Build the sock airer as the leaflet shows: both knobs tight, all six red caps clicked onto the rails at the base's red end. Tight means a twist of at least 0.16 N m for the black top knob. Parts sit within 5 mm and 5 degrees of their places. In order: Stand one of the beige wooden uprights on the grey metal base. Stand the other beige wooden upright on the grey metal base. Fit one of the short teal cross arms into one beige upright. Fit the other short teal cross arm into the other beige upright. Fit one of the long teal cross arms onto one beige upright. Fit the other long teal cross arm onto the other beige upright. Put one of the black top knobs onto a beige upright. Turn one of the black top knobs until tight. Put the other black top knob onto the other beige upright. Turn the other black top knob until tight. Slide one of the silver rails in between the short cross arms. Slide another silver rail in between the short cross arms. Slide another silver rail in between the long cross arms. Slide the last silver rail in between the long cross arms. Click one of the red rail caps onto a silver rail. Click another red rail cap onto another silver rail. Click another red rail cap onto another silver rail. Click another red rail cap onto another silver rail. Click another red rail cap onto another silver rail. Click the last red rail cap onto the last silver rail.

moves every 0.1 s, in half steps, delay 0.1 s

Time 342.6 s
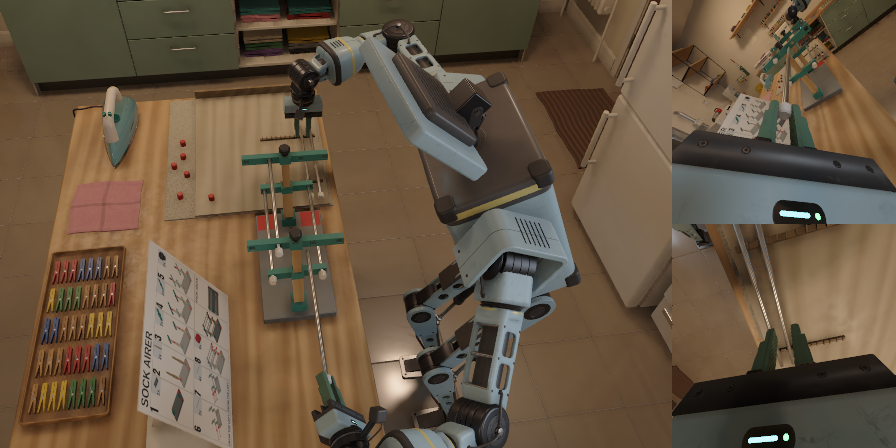C549 R479823618498600499401498485021e550760652 L499779392469510594557582510017e576803378

R499512511
R501502503
hold
hold
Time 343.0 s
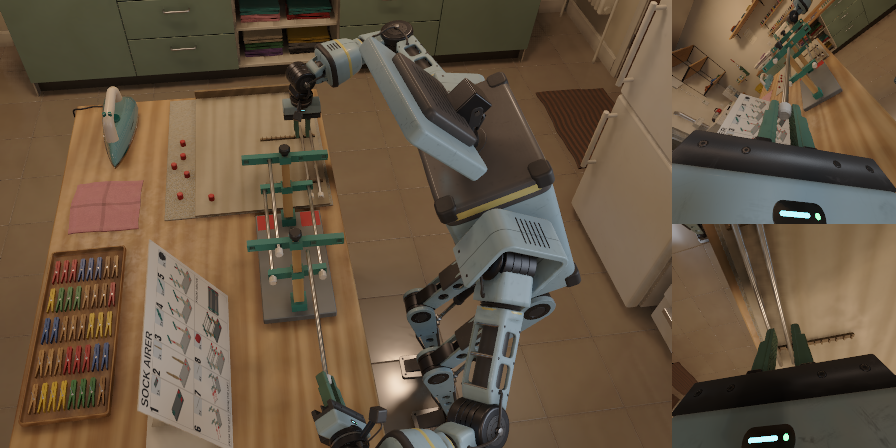C549 R479827622500600500401500485021e550761652 L499779392469510594557582510017e576803378

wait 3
L502500501
L505498503
L508498506
L510498507
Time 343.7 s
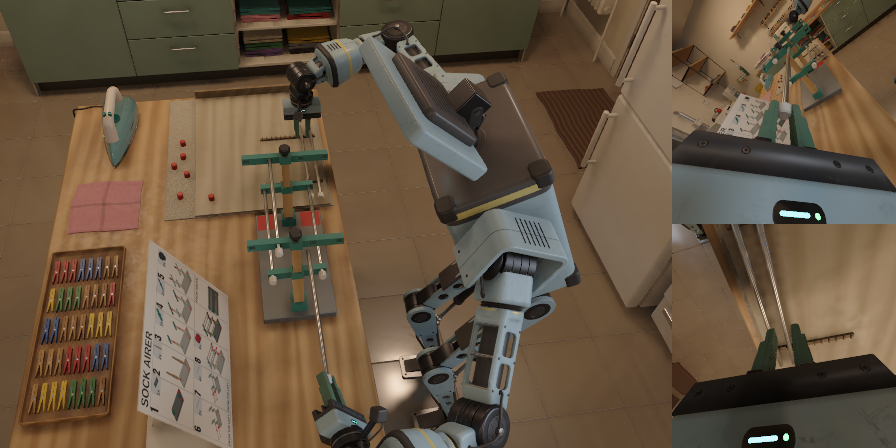C549 R479827622500600500401500485021e550761652 L499779392469510594557582510017e577803378

L510498507
L509496504
L508496506
L508498506
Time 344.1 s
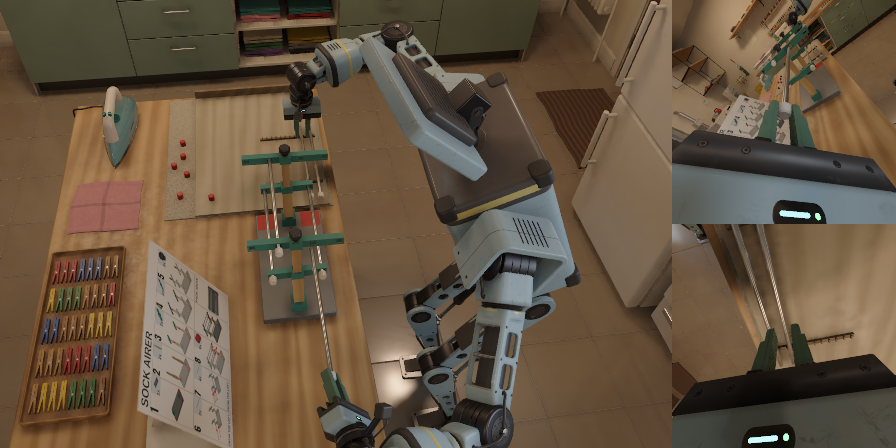C549 R479827622500600500401500485021e550761652 L502779393468510594557582510017e579804378

L505498509
L502498510
L499500511
L499500511
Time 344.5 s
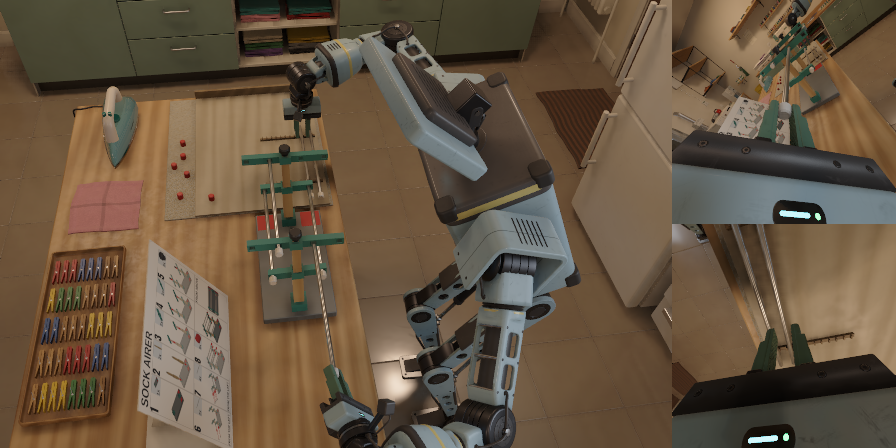C549 R479827622500600500401500485021e550761652 L503778395469510594557582510017e580805378

L499500513
L499500513
L498500510
L498500510
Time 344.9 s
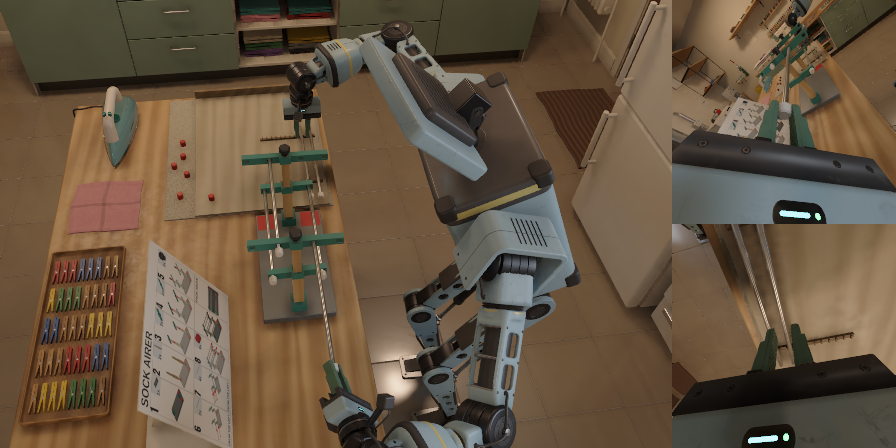C549 R479827622500600500401500485021e550761652 L502778397469510594557582510017e581806379

L498500508
L500500504
hold
L500498500
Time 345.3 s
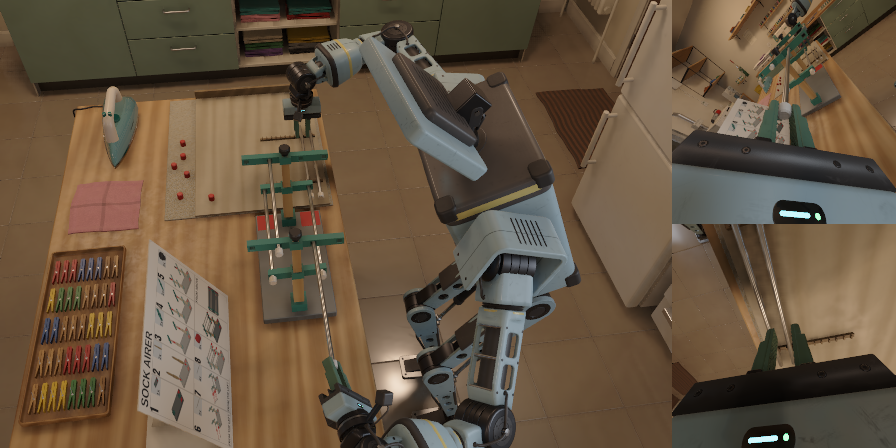C549 R479827622500600500401500485021e550761652 L502778399469510594557582510017e581806379

hold
hold
R501520498 L496502522500498500500
R502544496 L493502548
R503560497499498497500e486502496 L492504574
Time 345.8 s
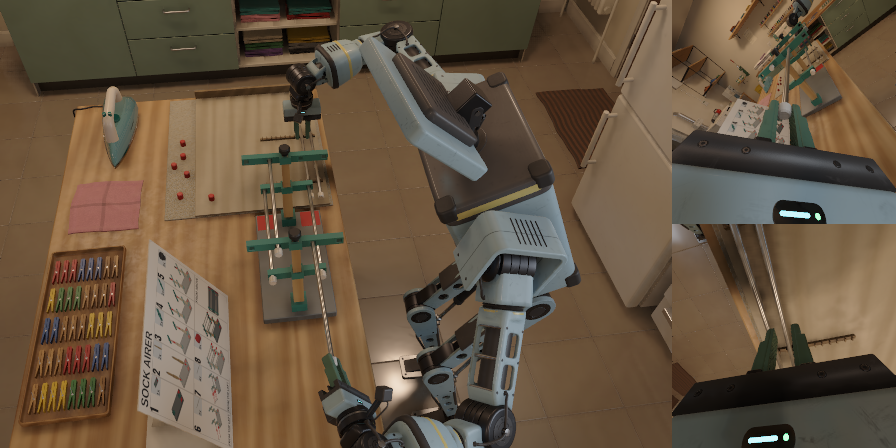C549 R479830621500600500401500485021e549761652 L502778402468511594557582510017e581807380

R503562497 L489504590
R501552498 L487504600502498501500
R501542498 L487504604
R500522500 L488500607500498500500
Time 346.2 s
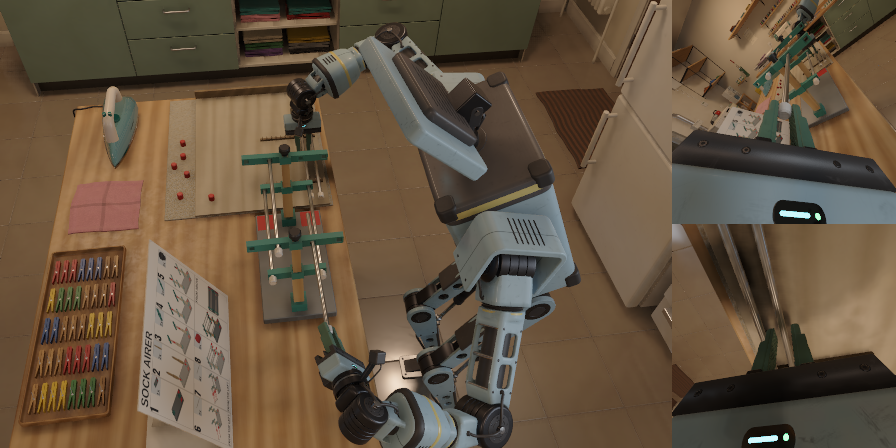C549 R479842621501600499401501484021e547762651 L499779422467510594556582511017e581813384

L487498609500496500500
R500500500 L485498610
R500500500 L485498608500498500500
L485498599500498500500
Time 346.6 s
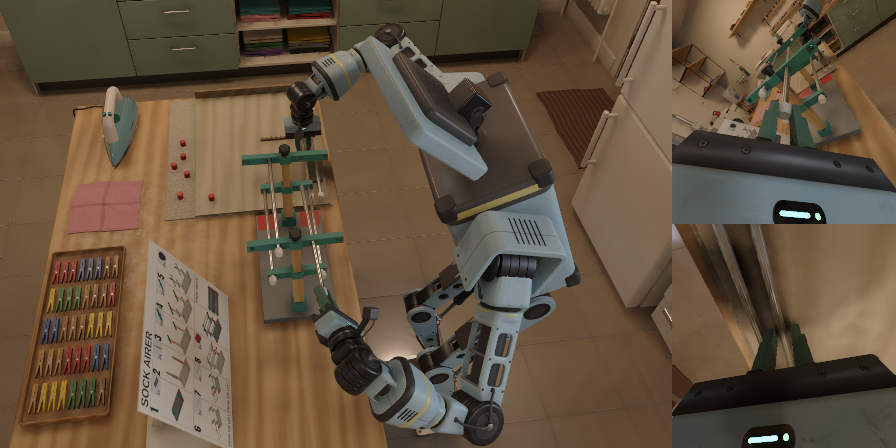C549 R480844621501600499401501484021e546763651 L496779445465510593556582512017e578817389

L487498586500496500500
L489500566
L493500543
L496500522
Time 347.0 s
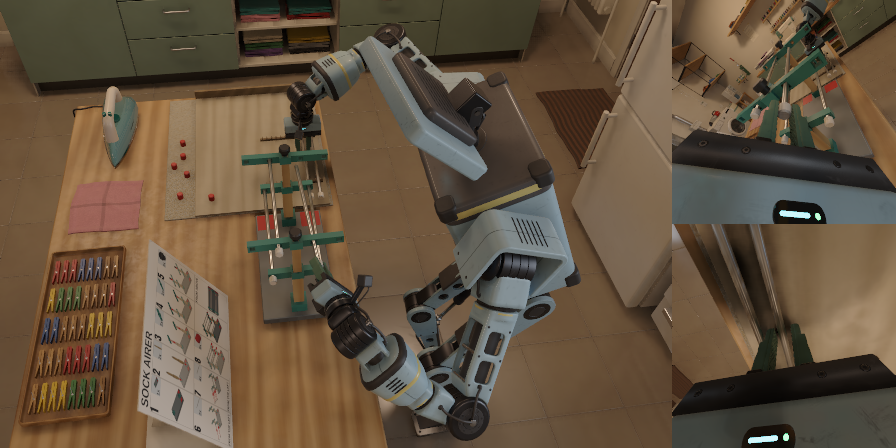C549 R479844621501600499401501484021e546763651 L493778462463511592556582513017e572819393

hold
hold
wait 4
L497500501
L497500503502504501500
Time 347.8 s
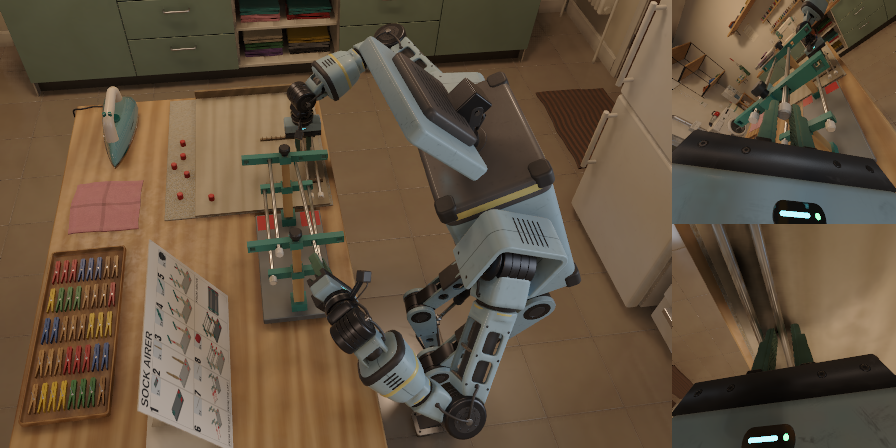C549 R480844621501600499401501484021e546763651 L493778464463511592556582513017e571819393

L497500503502506501500
L498500504500506500500
L497500505500506500500
L497500507
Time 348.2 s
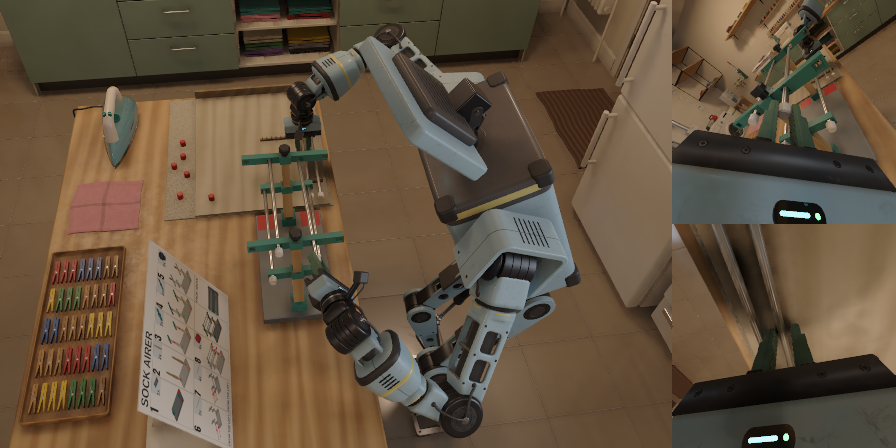C549 R479844621501600499401501484021e546763651 L492778464467510594557582511017e569819394

L497500507502502501500
L498500510
L499500511
L499498511
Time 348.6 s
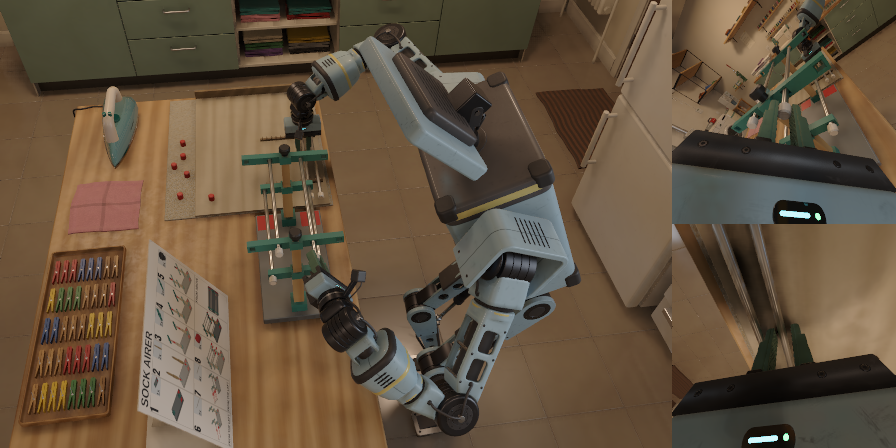C549 R480844621501600499401501484021e546763651 L492779466468510594557582511017e568820395

L499498511
L497500512
L497500512
L498498510
